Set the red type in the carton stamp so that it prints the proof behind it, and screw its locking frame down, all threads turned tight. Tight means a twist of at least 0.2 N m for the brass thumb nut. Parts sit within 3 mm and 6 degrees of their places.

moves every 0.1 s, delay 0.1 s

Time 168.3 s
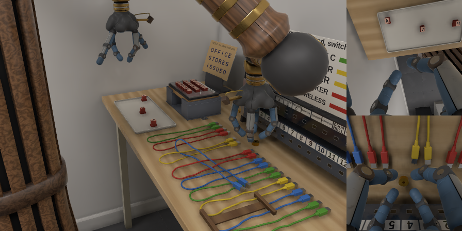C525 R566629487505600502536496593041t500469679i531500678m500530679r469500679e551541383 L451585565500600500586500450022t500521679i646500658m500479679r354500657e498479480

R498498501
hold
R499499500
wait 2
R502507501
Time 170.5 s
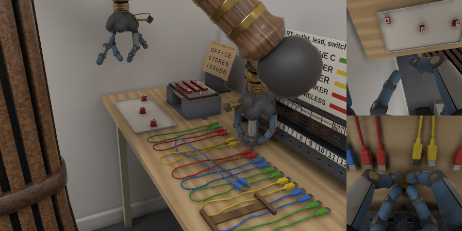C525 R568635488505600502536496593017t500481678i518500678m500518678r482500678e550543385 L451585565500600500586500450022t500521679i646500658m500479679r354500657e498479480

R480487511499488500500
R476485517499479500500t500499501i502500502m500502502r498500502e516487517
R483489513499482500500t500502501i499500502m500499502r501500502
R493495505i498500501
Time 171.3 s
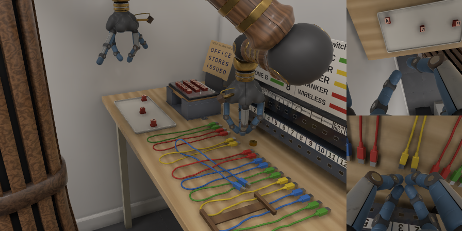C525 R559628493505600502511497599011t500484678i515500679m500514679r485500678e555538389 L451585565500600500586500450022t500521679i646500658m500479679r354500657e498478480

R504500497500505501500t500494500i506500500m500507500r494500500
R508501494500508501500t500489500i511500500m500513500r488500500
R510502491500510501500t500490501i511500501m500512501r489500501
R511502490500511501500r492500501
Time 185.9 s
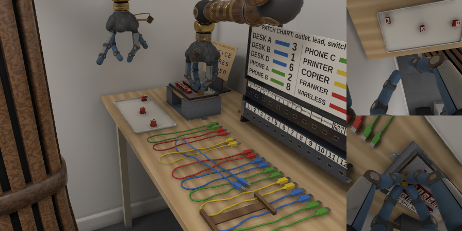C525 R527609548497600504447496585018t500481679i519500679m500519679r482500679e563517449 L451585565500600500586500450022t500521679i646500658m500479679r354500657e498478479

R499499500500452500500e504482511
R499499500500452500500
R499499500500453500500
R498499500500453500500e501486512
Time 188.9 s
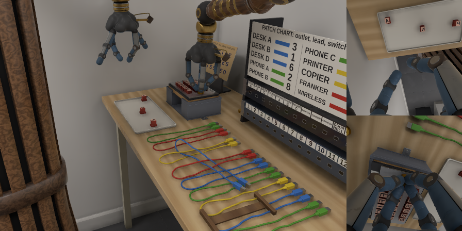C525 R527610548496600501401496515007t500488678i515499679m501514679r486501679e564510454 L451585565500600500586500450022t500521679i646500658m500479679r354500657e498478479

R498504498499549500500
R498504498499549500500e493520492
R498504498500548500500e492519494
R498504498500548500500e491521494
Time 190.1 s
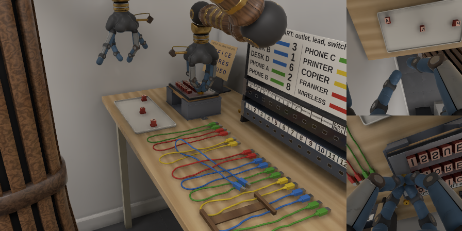C525 R527610548504600503577495563006t500488678i515499679m502514679r486502679e550537446 L451585565500600500586500450022t500521679i646500658m500479679r354500657e498478479

R498504499500554500500e478522502
R499504499500554500500e477522503
R499504499500555500500e476521504
R499504499500556500500e476520505
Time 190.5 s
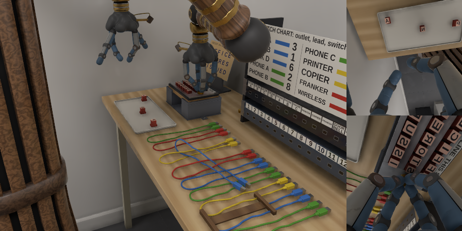C525 R527610548504600500600496499006t500488678i515499679m502514679r486502679e543544446 L451585565500600500586500450022t500521679i646500658m500479679r354500657e498478479

R499504499500556500500e476518505
R499504499500544499500e481513504
R499504499499522499500e490507503
Re497502502
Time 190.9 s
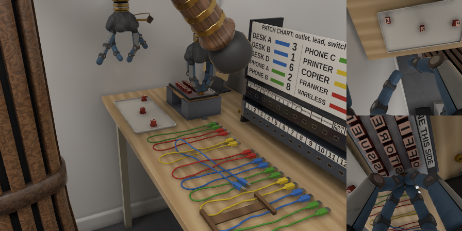C525 R527610548503600497569496428006t500488678i515499679m502514679r486502679e534552448 L451585565500600500586500450022t500521679i646500658m500479679r354500657e498478479

hold
hold
R499502499500501500500t500502499m498496497r505499497
R499500499500497500500t500499500i499501499m498499499r501499499
R499497499500478500500t500495501i503501500m498504500r497499500
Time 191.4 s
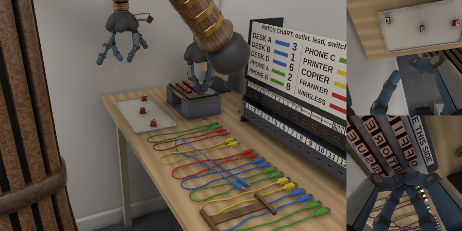C525 R527610548503600497569496428007t500488678i515499679m501514679r486501679e534552448 L451585565500600500586500450022t500521679i646500658m500479679r354500657e498478479

R498495498500457500500t500494501i504501500m499505500r496499500e519485498
R499495498500448500500i504500500r495499500e524480498
R499498499500446500500r497499500e524479499
R499499500500446500500i501500500r499500500
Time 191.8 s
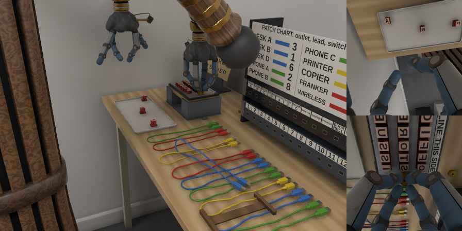C525 R527609548505600498596495473016t500482679i518500679m500518678r483500679e540547447 L451585565500600500586500450022t500521679i646500658m500479679r354500657e498478479

R499499499500446501500e522478499
R500499499500447501500
R500499500500448501500e519477501
R499499500500449501500
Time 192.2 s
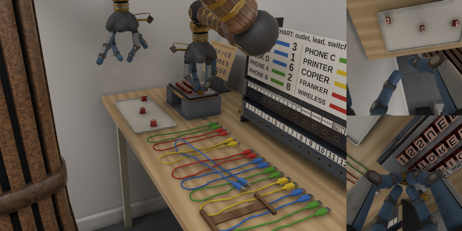C525 R527609548504600502586495552018t500482679i519500679m500519679r481500679e550538445 L451585565500600500586500450022t500521679i646500658m500479679r354500657e498478479

R500499499500450500500e516477503
R499499499500450500500
R499499500500451500500
R499499500500451500500e512479507
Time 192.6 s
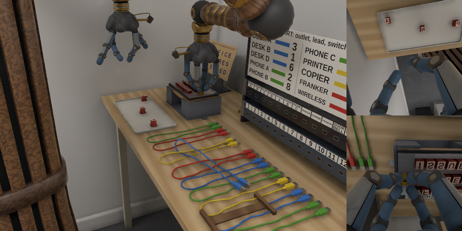C525 R527609548501600504525495597018t500482679i519500679m500519679r481500679e557528446 L451585565500600500586500450022t500521679i646500658m500479679r354500657e498478479

R499499500500452500500
R499499500499453501500
R499499500499453501500e506480510
R499498500500453500500
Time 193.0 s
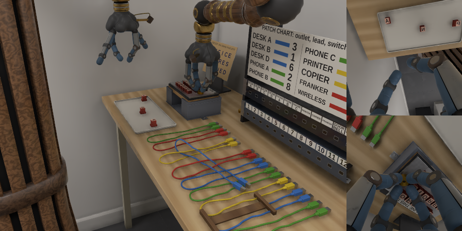C525 R527609548497600503446496584018t500482679i519500679m500519679r481500679e563517450 L451585565500600500586500450022t500521679i646500658m500479679r354500657e498478479

R500499500500453500500
R499500501500452500500e503484512
R498499500500452500500
R499498500500453500500e502484511
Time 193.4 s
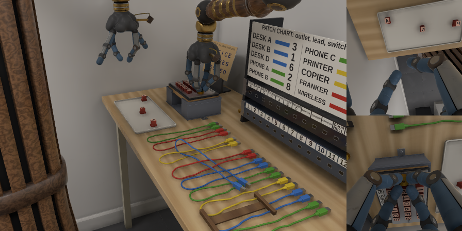C525 R527609548496600501407496536018t500482679i519500679m500519679r481500679e564511453 L451585565500600500586500450022t500521679i646500658m500479679r354500657e498478479

R499499500500453500500
R499499501500453500500
R498500500500453500500e499487512
R498501500500453500500
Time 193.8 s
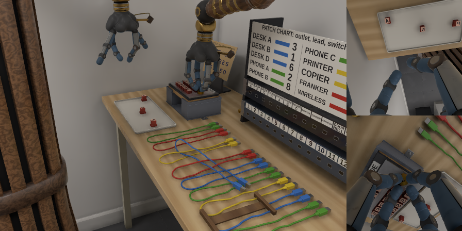C525 R527609548496600498406495466018t500482679i519500679m500519679r481500679e565505457 L451585565500600500586500450022t500521679i646500658m500479679r354500657e498478479

R498502500500452500500
R499502500500452500500e497491512
R499502500500451500500
R499501500500462500500t500505500i495500500m500496500r505500500
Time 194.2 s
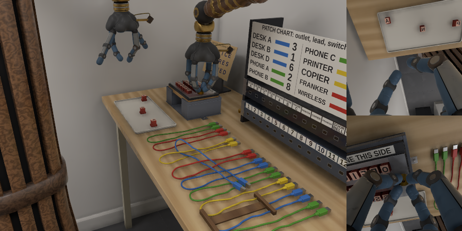C525 R527610548498600496453495412018t500482679i519500679m500519679r481500679e564500462 L451585565500600500586500450022t500521679i646500658m500479679r354500657e498478479

R498501499500482500500
Rt500506500i495500500m500495500r501500500
Rt500502499i499500500m500499500r503500499
Rt500506497i493500497m500495497r508500497
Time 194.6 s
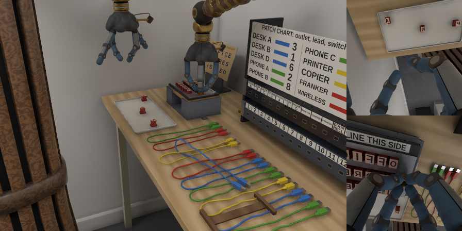C525 R527610548500600496486496401011t500485680i516500679m500515679r484500679e564498463 L451585565500600500586500450022t500521679i646500658m500479679r354500657e498478479

Rm500495497r508500497
hold
hold
R499503499500521500500e499506498
R499504499500542500500
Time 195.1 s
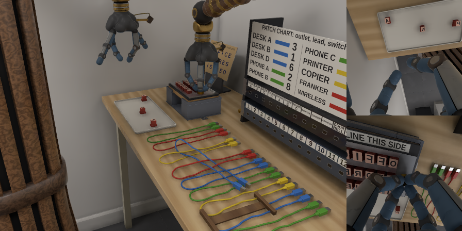C525 R527610548500600496482496402007t500487679i515499679m500514678r486500679e564498463 L451585565500600500586500450022t500521679i646500658m500479679r354500657e498478479

R499504498500550500500e499515492
R500504498500551500500e499515492
R499504498499551501500e499516491
R499504498499550501500e498517491
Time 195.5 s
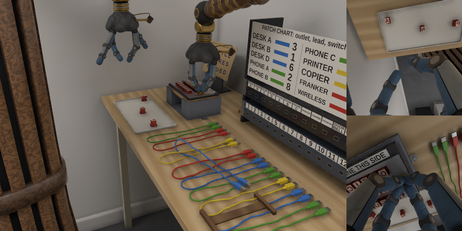C525 R527610548496600498416495446007t500487679i515499679m500514678r486500679e564504459 L451585565500600500586500450022t500521679i646500658m500479679r354500657e498478479

R499504498499549500500e498516491
R499504498500549500500e497518491
R499504498500549500500e497519490
R499504498499549500500e495520491
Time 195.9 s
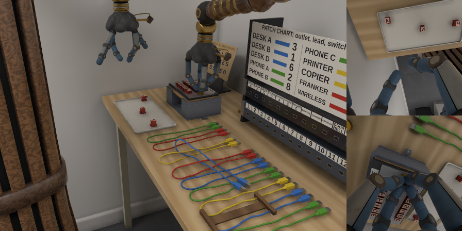C525 R527610548495600501400495507007t500488679i514499679m500514678r486501679e564508455 L451585565500600500586500450022t500521679i646500658m500479679r354500657e498478479

R498504498499549500500e495518492
R498504498500549500500
R498504498500548500500
R498504498499548500500e491521494
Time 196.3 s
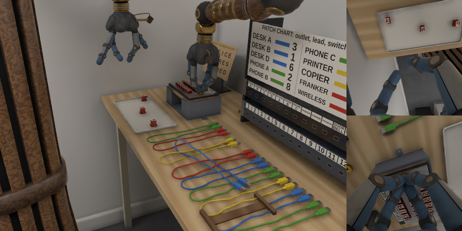C525 R527610548497600504430495571007t500488678i514499679m501514678r486501679e563515450 L451585565500600500586500450022t500521679i646500658m500479679r354500657e498478479

R498504498499549500500e490520496
R498504498499550500500e489522495
R498504499500550500500e487523496
R498504499500550500500e486523497
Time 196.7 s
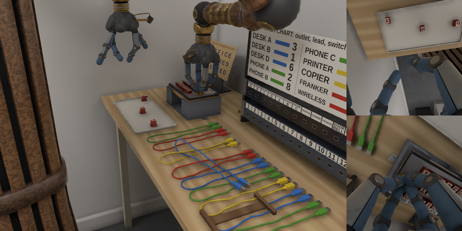C525 R527610548500600505494495600007t500488678i514499679m501514678r486502679e560523447 L451585565500600500586500450022t500521679i646500658m500479679r354500657e498478479

R498504499499551500500e484524498
R498504499499551500500e483524499
R499504499500552500500e482524499
R499504499500553500500e480524500
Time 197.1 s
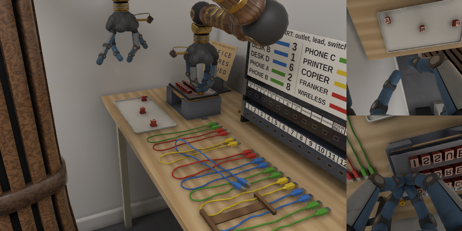C525 R527610548503600503564496577007t500488678i514499679m501514678r486502679e554533446 L451585565500600500586500450022t500521679i646500658m500479679r354500657e498478479

R499504499500554500500e478523502
R499504499499555499500e477522503
R499504499499556499500e476522504
R499504499500556499500e476521503
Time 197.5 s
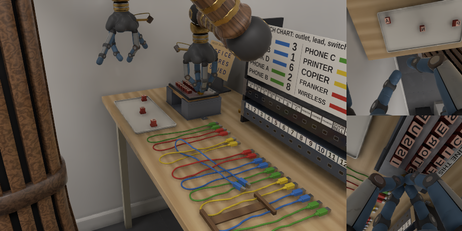C525 R527610548504600500600496497007t500488678i514499679m501514678r486502679e543545446 L451585565500600500586500450022t500521679i646500658m500479679r354500657e498478479

R499504499500556499500e476519503
R499504499500556500500e476518504
R499504498500542500500e483513504
R499504498499520499500
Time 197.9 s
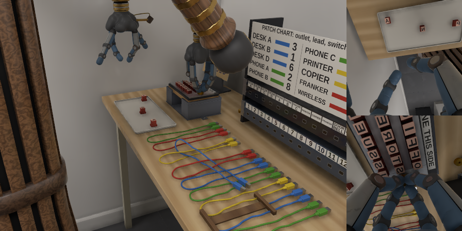C525 R527610548502600497575496433007t500488678i514499679m501514678r486502679e535551447 L451585565500600500586500450022t500521679i646500658m500479679r354500657e498478479

hold
hold
R499502498
R499500498500497500500t500500499i497501498m499498499r503498498
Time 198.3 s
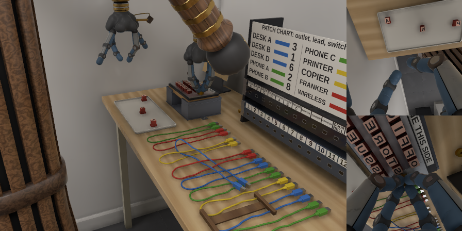C525 R527610548503600497568496427007t500488678i514499679m501514678r486502679e534552448 L451585565500600500586500450022t500521679i646500658m500479679r354500657e498478479

R499498498500478500500t500496500i501501499m499502500r498498499
R499496498500457500500t500494501i504501500m499505501r496499500e519485499
R499496499500447500500i504500500r495500501e524479500
R499497499500446500500e524478500
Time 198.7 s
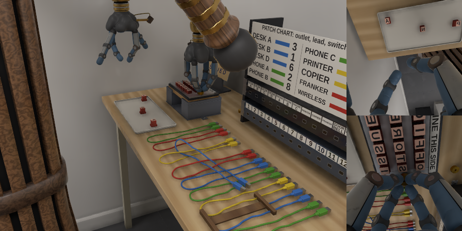C525 R527610548504600498593495463014t500483679i517500679m500517679r484500679e538549446 L451585565500600500586500450022t500521679i646500658m500479679r354500657e498478479

R499498499500446500500t500499500m500501500
R499499499499446500500e522478500
R499500499499447501500
R499499500500448501500e519477501
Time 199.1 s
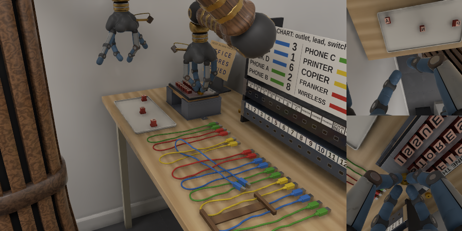C525 R527609548505600502590495543017t500481679i519500679m500518679r481500679e548540446 L451585565500600500586500450022t500521679i646500658m500479679r354500657e498478479

R499499500500449501500
R500498499500450500500i499500500
R499499499500450500500e515478504
R499499500500450501500
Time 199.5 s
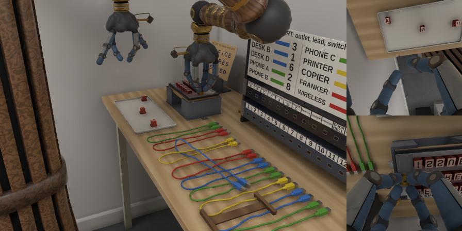C525 R527609548502600504534495594018t500481679i519500679m500519679r481500679e555531446 L451585565500600500586500450022t500521679i646500658m500479679r354500657e498478479

R500499501500451501500
R500499500500452500500e510479508
R499499500500453500500
R499499500500453500500
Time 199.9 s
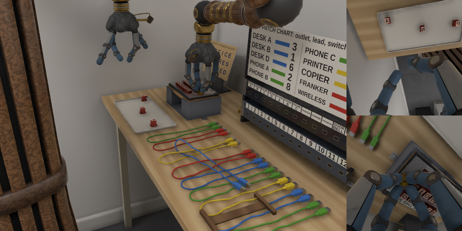C525 R527609548499600504462495592018t500481679i518500679m500519679r481500679e561521448 L451585565500600500586500450022t500521679i646500658m500479679r354500657e498478479

R499499500500453500500e506481510
R499499500500453500500
R499499501500453500500
R498499500500452500500e502484512
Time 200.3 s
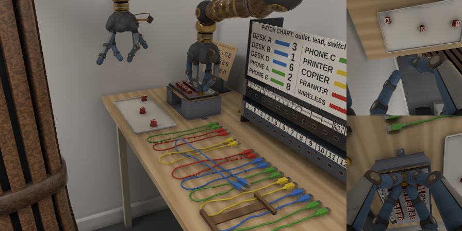C525 R527610548496600502410495544018t500481679i518500679m500519679r481500679e564513451 L451585565500600500586500450022t500521679i646500658m500479679r354500657e498478479

R499499500500452500500
R499499500500453500500
R498499500500453500500e499487513
R498499500500453500500
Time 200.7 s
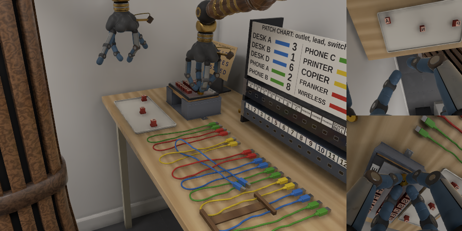C525 R527609548495600499404495474018t500481679i518500679m500519679r481500679e565507455 L451585565500600500586500450022t500521679i646500658m500479679r354500657e498478479

R499501500500453500500
R498503500500453500500e497490513
R499502500500452500500
R499502500500451500500
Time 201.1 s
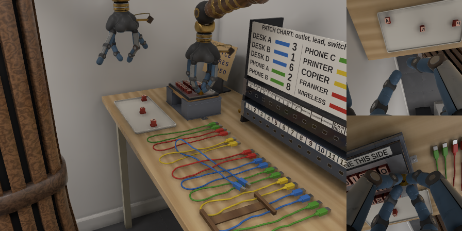C525 R527611548498600496453495412018t500481679i518500679m500519679r481500679e564500461 L451585565500600500586500450022t500521679i646500658m500479679r354500657e498478479

R498501500500462500500t500505500i494500500m500495500r506500500e497495509
R498501499500482500500
Rt500500499m500495500r501500499
R498502498500500500500t500503498i495500497m500497498r506500497
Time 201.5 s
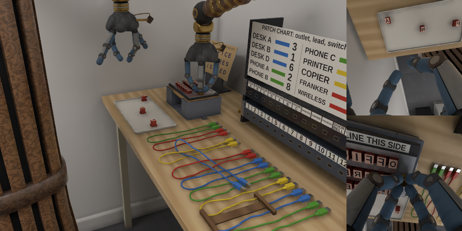C525 R527610548499600495486495401011t500484680i516500681m500514679r483500681e564498463 L451585565500600500586500450022t500521679i646500658m500479679r354500657e498478479

Rt500506497i491500495m500494497r510500495
Rm500495497
R499502499
hold
